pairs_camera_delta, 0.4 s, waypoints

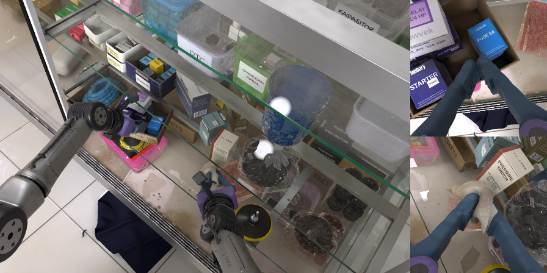R 23 104 946, -6 -43 90, 97 -25 -6, 2. L -182 -28 1039, 40 8 91, 82 42 -40, 0. Camera 906, 8 -56 -82

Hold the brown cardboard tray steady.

R: position x=-4 y=+35 z=-33 rotation rx=+0.3 ry=-0.5 rz=-0.4 grip=-2 | L: position x=+0 y=+1 z=+1
